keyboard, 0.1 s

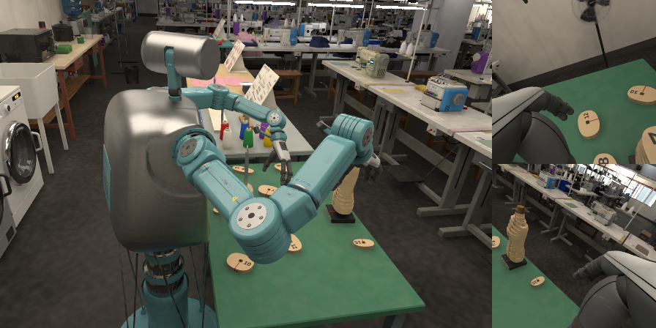R 291 444 782, -13 95 28, 90 0 43, 96, tips 15 -11 123, 21 103 125, 4 104 125. L 138 658 1186, -26 95 -18, -56 0 83, 96, tips 15 16 121, 21 -106 124, 5 -107 125. Base. Camera 866, 2 46 89, 100 -4 0

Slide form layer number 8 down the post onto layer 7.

L> d1 f23 s3 e3 thumb 0 -7 3 index 0 3 1 middle 0 2 0
